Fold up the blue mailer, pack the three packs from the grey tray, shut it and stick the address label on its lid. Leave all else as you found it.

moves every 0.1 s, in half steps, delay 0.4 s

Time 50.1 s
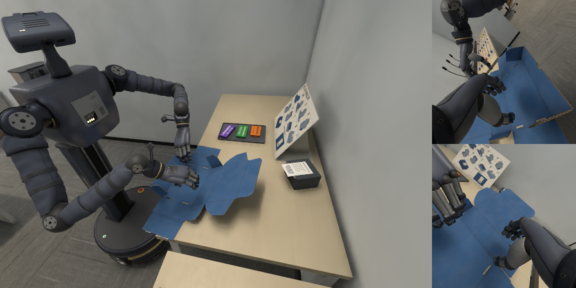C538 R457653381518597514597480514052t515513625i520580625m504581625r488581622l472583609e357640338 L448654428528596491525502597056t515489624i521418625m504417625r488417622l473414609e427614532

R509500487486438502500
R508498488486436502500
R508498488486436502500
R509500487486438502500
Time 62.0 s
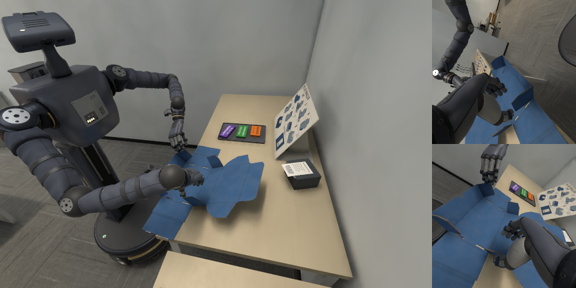C538 R458653374491600504534500594052t515513625i521580626m504581625r488581622l472583609e382622341 L443653442538590479548500588042t515482624i521424625m504425626r488424622l473422609e418607548

Re513516554
Re513512554
Re510508539
hold
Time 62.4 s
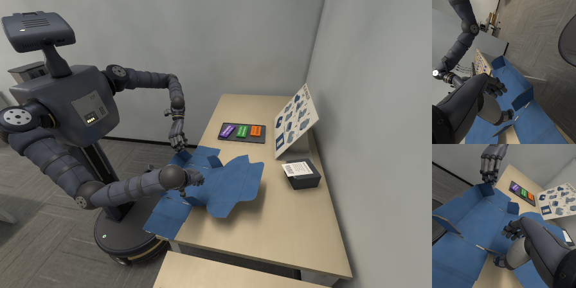C538 R458653374491600504534499594052t515513625i521580626m504581625r488581622l472583609e384629351 L443653442538590479548500588042t515482624i521424625m504425626r488424622l473422609e418607548

hold
hold
hold
R505524496500500504500t500503500i500496500m500497500r500497500l500498500e498494486 L500522504t500497501i500504500m500504500r500504500l500504500
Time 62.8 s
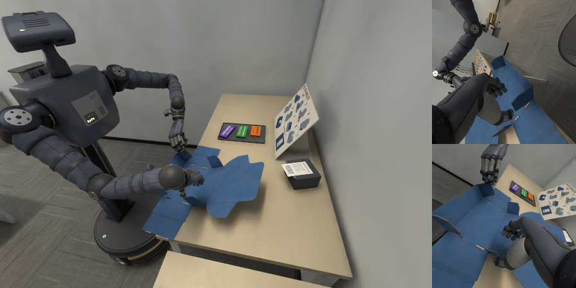C538 R458653374491600504534499594052t515513625i521580626m504581625r488581622l472583609e386632362 L443654442538590479548500588042t515482624i521424625m504425626r488424622l473422609e418607548

R506548492503500508500t500512500i500488500m500488500r500488500l500489500e497490471 L499544506t500495501i500505500m500506500r500505500l500506500
R505554489503500508500t500505500i500495500m500495500r500494500l500493500e495492470 L501548503t500495500i500505500m500506500r500505500l500506500
R504550493503500504500t500510498i499495499m500497499r500494500l501493500e496494478 L500544500t500496499m500502499r500504500
R502546496502500501500t500502500i500497500m500497500r500496500l501498500e493498483 L500540500t501487497i500507499m500504499
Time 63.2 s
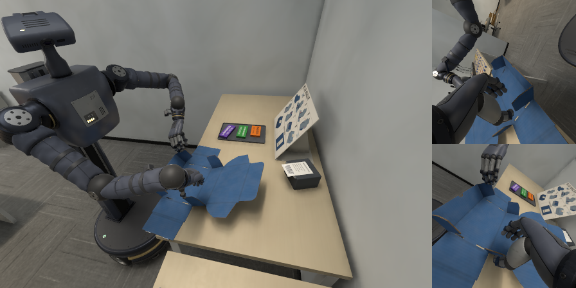C538 R459653374491599504534500594052t515513625i521580626m504580625r488581622l472583609e387632362 L443654442538590479548500588042t515481624i521425625m504425626r488424622l472422609e418607548

R498540499t500503500i500496500m500495500l500496500e494500486 L499536502t500496499i500502499m500502499
R500524500t500501500e496502491 L497520501t500491498i500505499m500504499
Rt501511497i500494498m500498499 L500506500t499505502i500498501m500499501
Rt500501500i500499500m500499500 Li500498501m500498501
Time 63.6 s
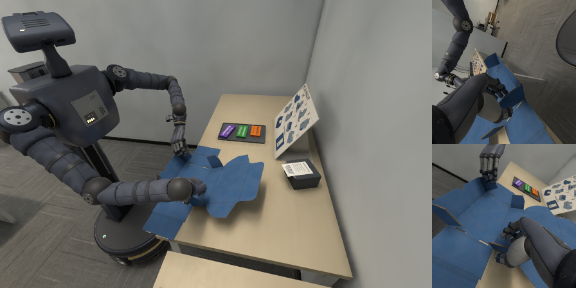C538 R460665372485599505534500594034t515523624i521572625m504573625r488572622l472574610e386630357 L443664443538590479548500588030t515475624i521430625m504431625r488430622l472429609e416610548

Rt500506499i500496499m500498499
Rt501510497i499494498m500496499 Lt500503500
Rt499497501i500502501m500500501
R497498501t499493502i500505501m500502501
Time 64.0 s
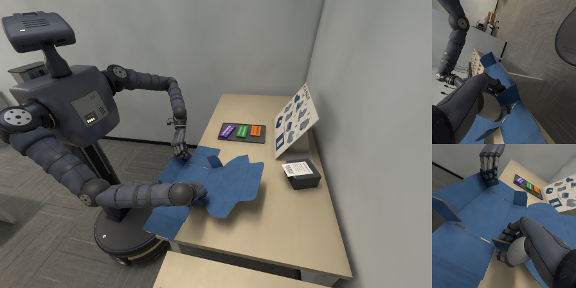C538 R460669372486599505534500594023t516529623i521566625m504568625r488569622l472571610e385630355 L443668443538590479548500588022t515470624i521433625m504433625r488431622l472429609e415612548

R495496502 L501500498
R495496502i500502500 L502498496
hold
hold
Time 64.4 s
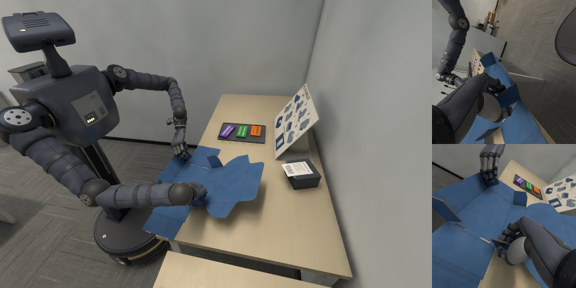C538 R460669372486599505534500594019t516531623i521565625m504567625r488569622l472571610e385630355 L443668443538590479548500588028t515475624i521432625m504431625r488431622l472429609e415612548

hold
Rt500506500i500496500m500495500r500494500l500494500 Lt500495500i500505500m500505500r500505500l500505500
hold
Rt500506500i500496500m500495500r500494500l501494500 Lt500495500i500506500m500505500r500505500l500505500
Rt500505500i500496500m500495500r500494500l501493500 Lt500496500i500506500m500506500r500505500l500505500
Rt500505500i500496500m500495500r500494500l500494500 Lt500496500i500506500m500505500r500505500l500505500
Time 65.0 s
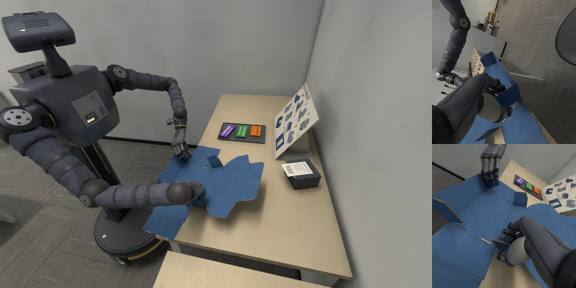C538 R459668372486599505534500594028t515526624i521568625m504569625r488569622l472571610e384631354 L444668443538590479548500588028t515475624i521432625m504431625r488431622l472429609e416612547

Rt500505500i500495500m500495500r500494500l500494499 Lt500496500i500506500m500506500r500505500l500505500
Rt500505500i500495500m500495500r500494500l500494499 Lt500496500i500506500m500506500r500505500l500505500
Rt500505500i500495500m500495500r500494500l500494500 Lt500496500i500506500m500506500r500505500l500505500
Rt500501500i500495500m500495500r500499499 Lt500495500i500506500m500506500r500505500l500505500
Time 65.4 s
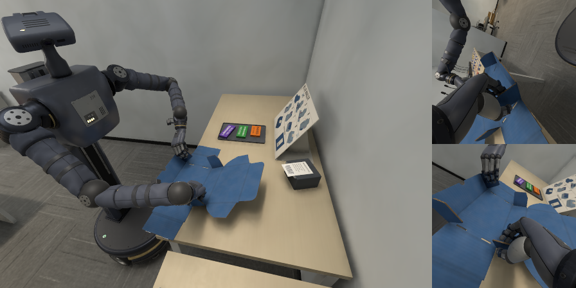C538 R459668372486599505534500594016t515532625i521563625m504562625r488561622l473563610e384631355 L444668443538590479548500588016t515469624i521438626m504438626r488437622l472435609e416612547

Ri500495500m500495500 Lt500495500r500505500l500505500
Rt500500499i500495500m500496500l501500500 Lt501492497i499506497m500502498r500507500l500507500
Rt501509498i500498499m500499499r500499500l500499500 Lt502483493i499511495m500503497
Rt502519494i499495497m500498498r500499500 Lt503476489i498515493m500504497l501504500
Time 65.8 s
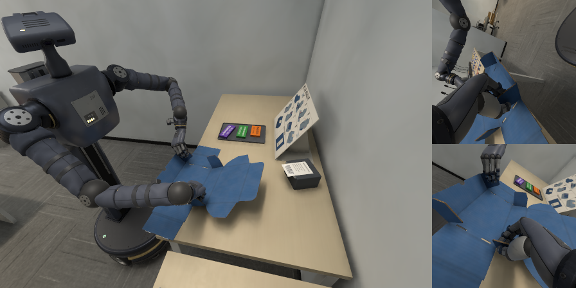C538 R459668372486599505534500594005t515537625i521557625m504556625r487555623l472555609e384631355 L444668443538590479548500588004t515465624i521446626m504445626r488444622l472442609e416612547

Rt503527489i499491495m500495496r500498499l500498499
R503498499500498500500t503526489i499488495m500492496r501496498l502497499 L498500499500498500500i499517493m501506497r500502499
R513498500499494497500i499487494r501496498l502497499 L499500493500492500500
R522498500497490492500t502523490e517478497 L501500489500488500500
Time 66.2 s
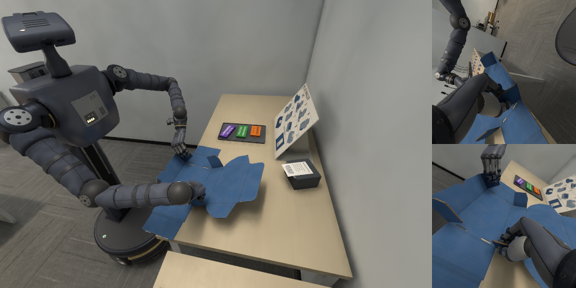C538 R459668372486599505534500594001t515536625i521552625m504553626r487555621l472554610e384631355 L444668443538590479548500588000t515462624i521447626m504449624r488451622l472449609e416612547

R522500500497488492500m501492496l501498499e517474493 L503500490500488500500r501503498
R512502499496492487500r500498499e497498489 L506502492502492501500
R494504504492498471500 L513506493504496505500
R478506509490500459500 L516510495504498509500
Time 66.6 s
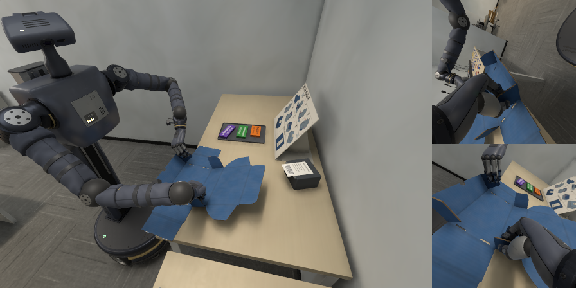C538 R460668372486599505531500595000t515541624i520553625m503554625r488554621l472553609e386629355 L444668442539590480546500589000t516461623i521447626m505449624r487452622l473451609e416612547

R470510510490500454500 L519512494505500512500
R471516508490500454500 L521516495507500513500
R474520507489500456500 L520520497507500513500e518502478
R476524508490500459500 L518522496507500513500
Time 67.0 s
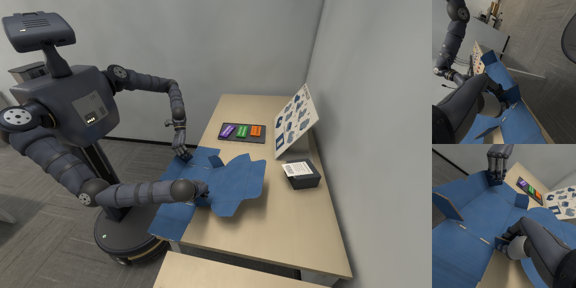C538 R463669373499600500525500597000t515541624i519553625m504554625r488554621l472552609e384630353 L445668440539591483540500592000t516461624i522448626m505450624r488453621l473451609e417614545

R476528508491500457500 L518526496507500513500
R478532507491502457500i501486494r500499500l499500500 L515528497506502514500
R481534506490502459500 L513528496506502514500
R485530503490500463500 L508526497506500510500
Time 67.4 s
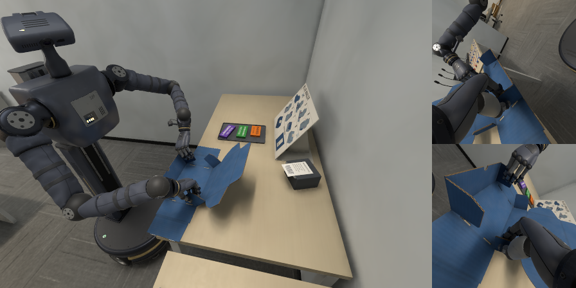C538 R458670375533594491525500597000t515541624i519553625m504553625r488553621l473552609e364644350 L448669439531594487540500592000t516461624i522448626m505450624r488452621l473451609e421615540

R493522501492500471500 L503520499
R498516499495500479500
R501512498496500482500t501523490l501499500e473510513
R501510498496500487500
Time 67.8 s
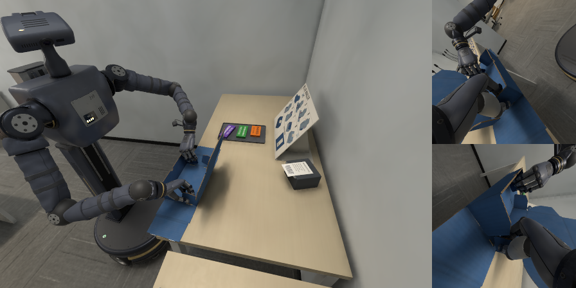C538 R454673376561577484525500597000t515541624i521554625m504553625r488553621l472552609e346652351 L452672438521597490540500592000t515461624i522448626m505450624r488452621l473451609e424616535

hold
hold
hold
L496512498t503481493i498512495m500504498r501503499
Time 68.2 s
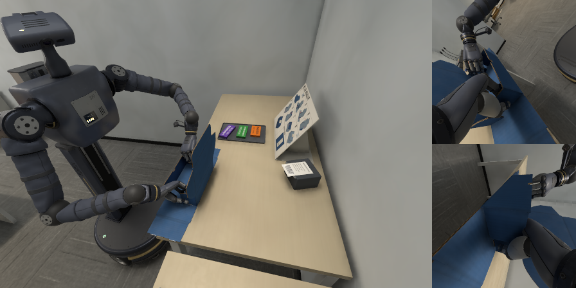C538 R453675377575563481525500597000t515541624i522554625m504553625r488553621l472553609e337655353 L452673437520598492540500592000t515461624i522449626m505450624r488452621l473451609e424617534

L495512493t501493497i499505498m500502499r500501500
Rt501522490r500498499l501498499 L494510490t500501500i500499500m500499500r500499500l500499500
L493500492t500501500i501497500m500498500r500498499l500498500
L491468500t501502500i501495500m500496500r500497499l500496500
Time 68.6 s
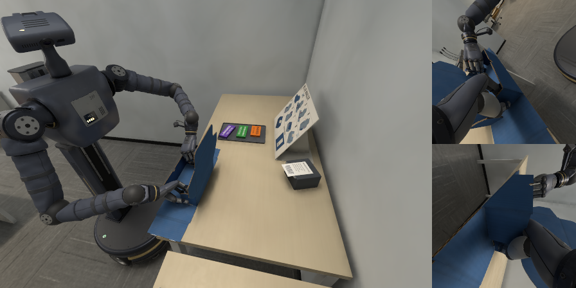C538 R453675377576562480525500597000t515541624i522554625m504553625r487553621l472553609e336655354 L452673437520598492540500592000t515461624i522449626m505450624r488452621l473451609e424617534

L493434510498498504500t501502499i501495500m500495500r500496500l500495500
L500418527495488511500t501511500i500486501m500488501r500485500l500482500
R501510498501502498500 L510422546494476521500t500518500i499485500m500482501r500476501l500477500
R501510498506500496500 L522446567489460535500t500513501i499483500m499484501r500481500l500481500
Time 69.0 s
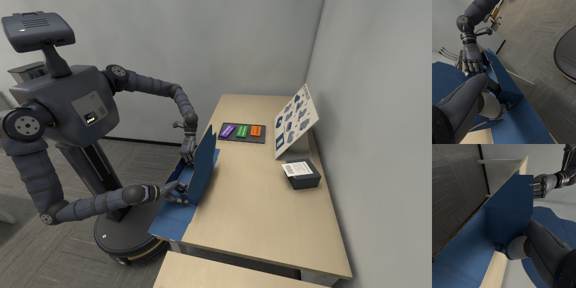C538 R453675377576562480525500597000t515541624i522554625m504553625r487553621l472552609e336655354 L451673436520598492540499592001t514465624i521448625m505448624r487450622l473450609e425617533

R500510496512500495500 L533470584485446546500m499489500l500489500
R499510493514500494500 L538482593484438553500t500502500e450460567
R499510493517500493500 L538488598484438553500
R499510493517502493500 L535504599483438552500
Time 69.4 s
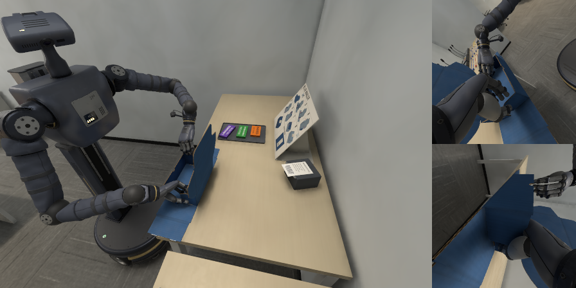C538 R453675377576562480525500597000t515541624i522553625m504553625r487553621l472552609e336655354 L451657442512599491531505595024t515475624i522435626m505436625r487435622l472433610e423610540

R499510493516502495500t500522491m501492496l502498499 L532522600483438552500
R498510495516500495500 L529538602484438553500
R500510496514500494500 L527552597484442550500
R500510496510500494500 L517578567487456538500
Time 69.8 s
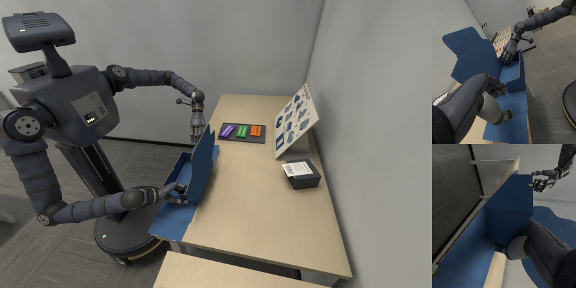C538 R453675376578561487524489596000t515541624i522553625m504553625r487553621l472553609e334655352 L457652461482596478483519597041t515481624i521425626m504425625r487425622l472422610e413602554

L509594536493472523500
L503566511498486513500
L502524501
hold
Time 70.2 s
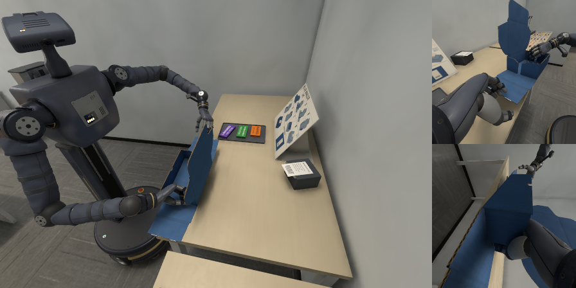C538 R453675375580560494524478594000t515541624i522553625m505553625r487554621l473553609e332655352 L463659482463580453435514574042t515482624i521425626m504425625r487425622l472422610e403598562

L499500497
hold
hold
hold
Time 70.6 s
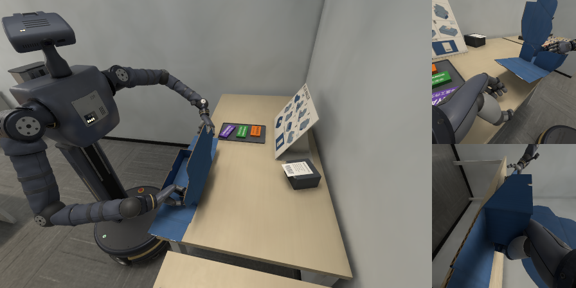C538 R453675375580559495524476594000t515541624i522553625m505553625r487554621l473553609e332655352 L464672487461574445424508564042t515482624i521425626m504425625r487425622l472422610e403604560

L502500496
hold
hold
hold
L492484476e503484504
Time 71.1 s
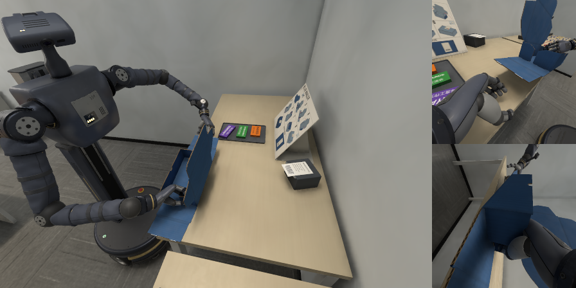C538 R453675375580559495524476594000t515541624i522553625m505553625r487554621l473553609e332655352 L464672487461574445424508565042t515482624i521425626m504425625r487425622l472422610e403603560

L483470453500498500500
L484476452
R500510500498502499500 L489492461
R503510504488500501500r501497499l502498499 L495504475505500496500
R504510509480500503500 L497510485511502488500
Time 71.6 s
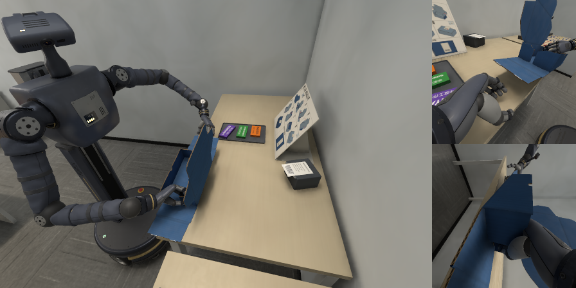C538 R453675375580559495524476594000t515541624i522553625m505553625r487554621l473553609e332655352 L463670484461574445424508565042t515482624i521425626m504425625r487425622l472422610e403602561

R503510511475500505500 L499490475522508471500
R504510509475500505500l501500500 L501466458531514457500
R503512508475500505500l499501500 L509458455529526452500
R504512509472500506500 L516466461524538454500e525494486
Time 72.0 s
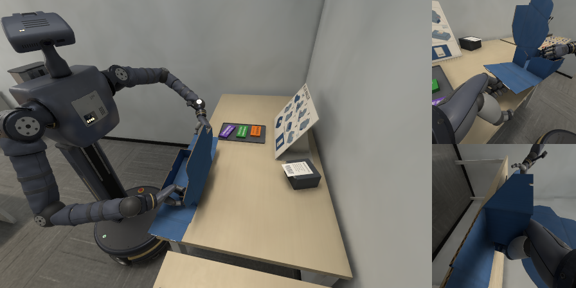C538 R453675375580560492524480595000t515541624i522553625m505553625r487553621l473553609e333654352 L460668476463576446424508564042t515482624i521425626m504425625r487425622l472422610e404601561

R505514512471500508500 L519476467522546457500e531504480
R503512511474500507500 L519480472522546462500
R502510505484500505500 L511488483515530476500
L504494493
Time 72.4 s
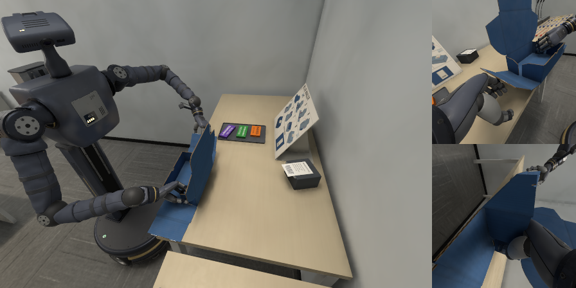C538 R453675377577561481525499597000t515541624i522554625m505552625r488552620l474552609e336654352 L461663470482592465435516574042t515482624i521425626m504425625r487425622l472422610e406597561

hold
Rt499522490i498485493m500495497
L501500498500502500500
L507492481500520487500
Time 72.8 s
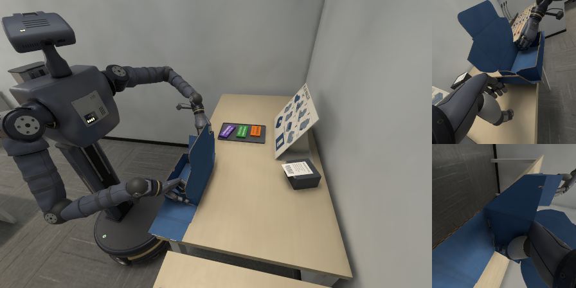C538 R454675378574561471525516596000t516540624i522554625m505551624r488551620l473553608e339655354 L465659464500598481465517592042t515482624i521425626m504425625r487425622l472422610e411598557

L512484459503540472500
L514480446504548466500
L513480439503548463500
L507484434499544466500
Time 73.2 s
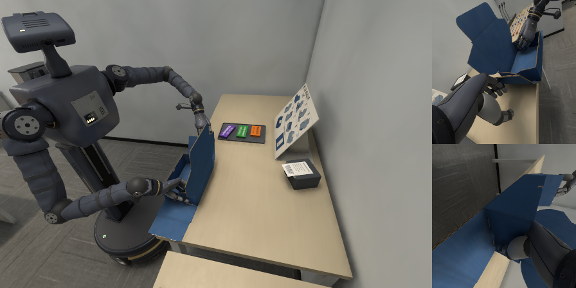C538 R454675378574561470525517596000t516541624i521554625m505551625r488551620l473553608e339655355 L465659464500598482466517592042t515482624i521425626m504425625r487425622l472422610e412598557

L502490429497538471500
L499500436495528479500
L496510451494516486500m500499501
L494518459496510491500m500498501
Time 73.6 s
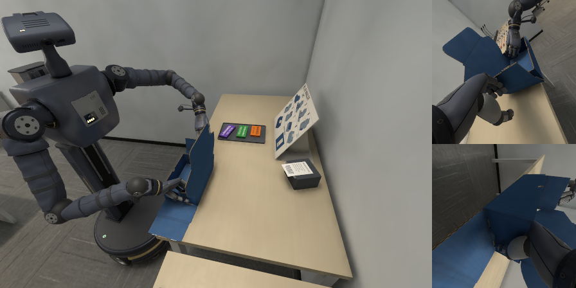C538 R454675378574561470524517596000t516541624i521554625m505551625r488551620l473553608e339655355 L468654454517597480502520598042t515482624i521425626m504425625r487425622l472422610e418603550

Rt498521491i499484493 L493524461496508494500e513514475
L493534465498504495500m500499500
L495542470500500496500i500494501
L495546479504498497500i500492501
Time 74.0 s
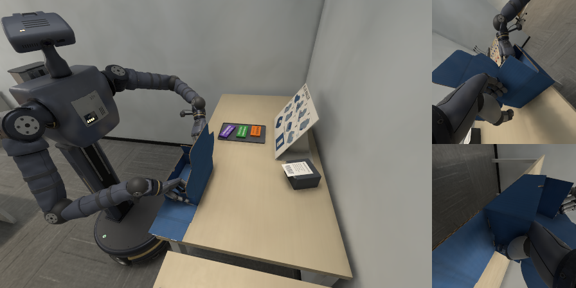C538 R454675378574561471524517596000t516541624i521554625m505551625r488551620l473553608e339655355 L468654440528592472527520594041t515482624i521425625m504427625r487425622l472422610e423609542

L496548491505498498500i500493501m500501500
L499534497504498500500
hold
Li501501500
